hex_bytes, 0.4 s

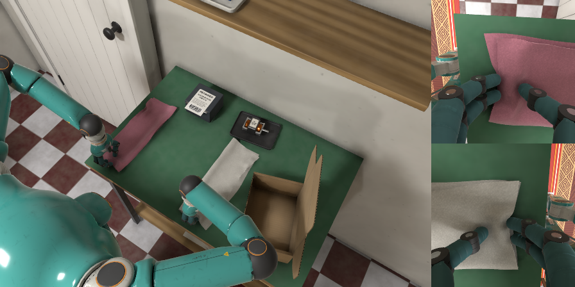R -67 1170 412, 0 100 1, -56 1 -83, 26, tips 0 -28 146, 12 12 147, -12 18 146. L -401 1170 627, 0 100 0, 54 0 84, 22, tips 0 28 145, 12 -11 147, -12 -10 147. Base. Camera 2007, 0 86 51, 100 0 0

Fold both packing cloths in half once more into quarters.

800800800800800800F128008008008007C87FB8007B180580A7F8802800800800E3080080080080084D7F98008677F9800800800
